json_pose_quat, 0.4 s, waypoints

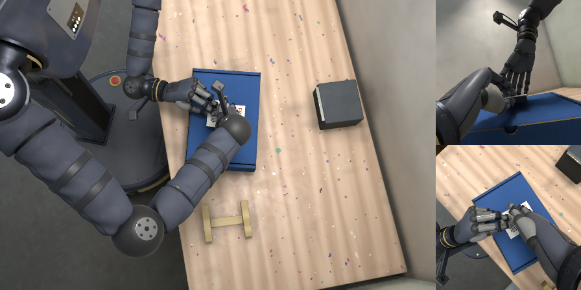R 381 -81 129, -69 -8 -72, 54 60 -59, 30, tips 56 104 74, 27 144 96, 4 153 102, -17 145 97, -40 125 83. L 391 -45 104, 88 -25 -42, -47 -28 -84, 6, tips 14 -36 124, 23 -56 125, 6 -57 123, -10 -43 56, -22 -42 51. Base. Camera 472 -384 1266, -4 21 -98, 98 20 1
{"right": {"position": [0.381, -0.081, 0.129], "rotation": [0.319, -0.401, -0.836, 0.198], "gripper": 0.030, "thumb": [0.056, 0.104, 0.074], "index": [0.027, 0.144, 0.096], "middle": [0.004, 0.153, 0.102], "ring": [-0.017, 0.145, 0.097], "little": [-0.040, 0.125, 0.083]}, "left": {"position": [0.391, -0.045, 0.104], "rotation": [0.233, -0.632, 0.555, -0.488], "gripper": 0.006, "thumb": [0.014, -0.036, 0.124], "index": [0.023, -0.056, 0.125], "middle": [0.006, -0.057, 0.123], "ring": [-0.010, -0.043, 0.056], "little": [-0.022, -0.042, 0.051]}, "base": [0.000, 0.000, 0.000]}

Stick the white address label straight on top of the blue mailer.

{"right": {"position": [0.380, -0.083, 0.125], "rotation": [0.328, -0.399, -0.829, 0.214], "middle": [0.001, 0.152, 0.103], "ring": [-0.018, 0.145, 0.097]}, "left": {"position": [0.383, -0.047, 0.104], "rotation": [0.232, -0.632, 0.555, -0.488], "thumb": [0.016, -0.036, 0.124], "index": [0.023, -0.057, 0.125], "ring": [-0.011, -0.042, 0.056], "little": [-0.021, -0.041, 0.051]}}
